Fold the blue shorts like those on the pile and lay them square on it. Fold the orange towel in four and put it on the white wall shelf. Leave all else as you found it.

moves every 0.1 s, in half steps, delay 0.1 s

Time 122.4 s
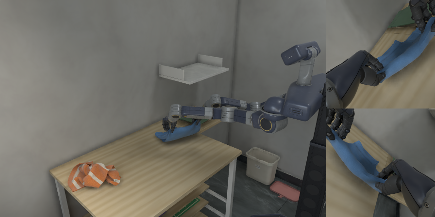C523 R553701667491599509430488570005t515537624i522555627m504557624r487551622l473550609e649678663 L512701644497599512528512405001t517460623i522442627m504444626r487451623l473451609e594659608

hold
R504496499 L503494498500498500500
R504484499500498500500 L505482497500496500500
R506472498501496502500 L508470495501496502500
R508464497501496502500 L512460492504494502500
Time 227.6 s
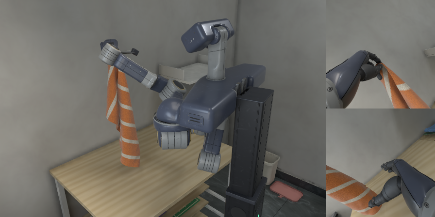C523 R507673597403517483482500598096t515487623i521606624m504606625r488607621l472604602e549667504 L445565576487567573512574434000t520432615i520422625m505463619r487442621l472440610e512595528

hold
hold
hold
hold
hold
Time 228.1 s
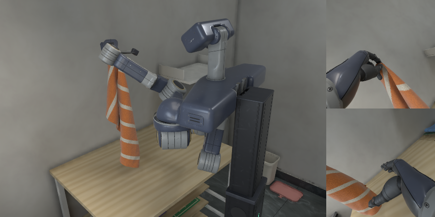C523 R507673597403517483482500598096t515487623i521606624m504606625r488607621l472604602e549667504 L445565576487567573512574434000t520432615i520422625m505463619r487442621l472440610e512595528

hold
hold
hold
hold
hold
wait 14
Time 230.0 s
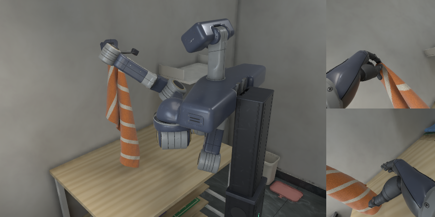C523 R507673597403517483482500598096t515487623i521606624m504606625r488607621l472604602e549667504 L445565576487567573512574434000t520432615i520422625m505463619r487442621l472440610e512595528

hold
hold
hold
hold
hold
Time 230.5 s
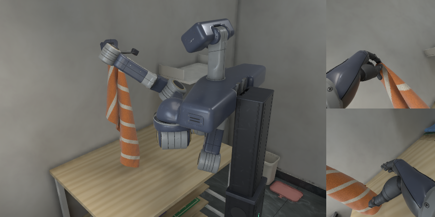C523 R507673597403517483482500598096t515487623i521606624m504606625r488607621l472604602e549667504 L445565576487567573512574434000t520432615i520422625m505463619r487442621l472440610e512595528

hold
hold
hold
hold
hold
R503494498t500512502i500494501m500494500r500493500l500496502 L504498495500504500500
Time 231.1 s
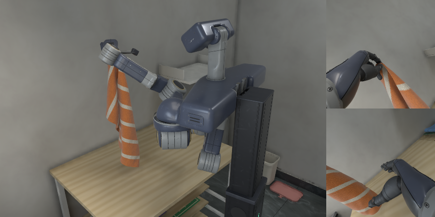C523 R507673597403517483482500598096t515487623i521606624m504606625r488607621l472604602e549667504 L445565576487567573512574434000t520432615i520422625m505463619r487442621l472440610e512595528

R504490499t500518502i500488501m500488500r500487500l500491505 L508498495500508500500
R506486501500498500500i500487501m500488500r500488500l500492504 L510498493500510500500
R506486501t500512500i500488500m500488500r500488500l500494503 L510498493500512500500e481502500
R506486501t500504500i500489500m500488500r500494500l501492503 L511496495500514500500e474506500
R506484501498498501500t500504500i500495500m500495500r500495500l501492502 L510498493500514500500e478504500
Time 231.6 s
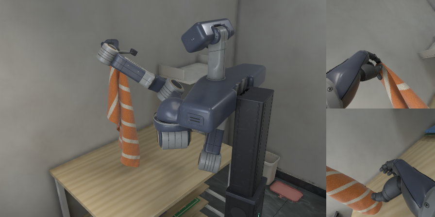C523 R508670598403517482482500598067t515507625i521588625m504589625r488590621l472594608e550668505 L447565576494567574505574433000t520432615i520422625m505463619r487442621l472440610e508595528

R506482501i500496500m500495500r500495500l500496501 L512500492500514500500e480498499
R508482502501498502500t500508500m500501500l500497500 L513498494500514500500
R508482502501498502500t500501500m500498500 L514496496500516500500
R508480502t500507500i500496500m500497500 L514496493500518500500
R507478503500498500500t500497500i501500500m500498500 L514498493500518500500
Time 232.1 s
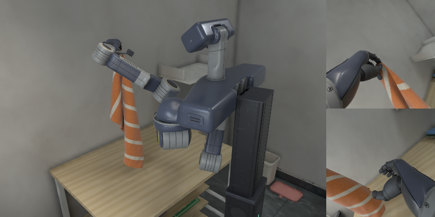C523 R510665599403516480480500598058t515512625i521584625m504585625r488585621l473587609e552670508 L451565575505567574495574433000t520432615i520422625m505463619r487442621l472440610e505594527

R507478503500496500500i500501500 L514498493498518501500e482498498
R508478502i500502500 L514496493498518501500e474504498
R509478503501498502500 L514498493499518498500e472502497
R509478503501498502500 L514498493499518498500e483494497
R508478502 L514498493500520500500
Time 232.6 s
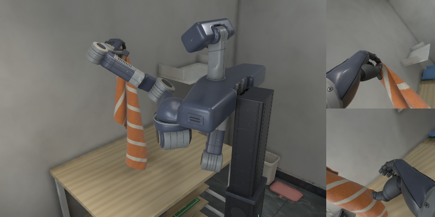C523 R512659600404516478477500597060t515509625i521584625m504584625r488585621l473587609e554672512 L455565574517568571484573434000t520432615i520422625m505463619r487442621l472440610e499593527

R508478502498496501500 L517496493500520500500
R509478503 L514496493500518500500
R509478503501498502500 L514498493500518500500
R509478503501498502500 L516498495500520500500
R508478502 L516498495500518500500
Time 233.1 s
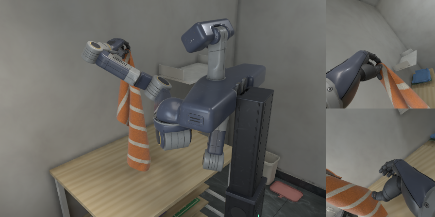C523 R514654602404515475475500597060t515509625i521584625m504584625r488585621l473587609e557675517 L459564573530569566472573438000t520432615i520422625m505463619r487442621l472440610e496590526

R507478503500498500500 L513496494500516500500
R507478503 L510490493501514502500e453536495
R508480502501496502500 L514496493500518500500e426576489
R506482501 L516506495499520498500e445556489
R506482501498498501500 L513504494499518498500e476518492
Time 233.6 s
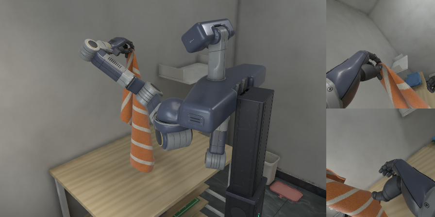C523 R516649603405515473473500596060t515509625i521584625m504584625r488585621l473587609e560677523 L463564572539569561462572443000t520432615i520422625m505463619r487442621l472440610e485599524

R508480502 L514498493500514500500e488498496
R510482501501498502500 L516498495500514500500e487502494
R507484500 L514496496500514500500e481500493
R506486501500498500500 L509498496499512498500e481502493
R503488501 L507498496499510498500e486508493
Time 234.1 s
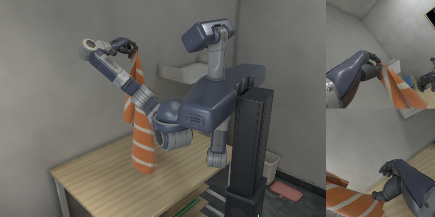C523 R517644604405514471471500596060t515509625i521584625m504584625r488585621l473587609e563678527 L467564571547570554454572448000t520432615i520422625m505463619r487442621l472440610e481599522

R504490499 L506498494500508500500e486508493
R503492498
L504498495
hold
hold
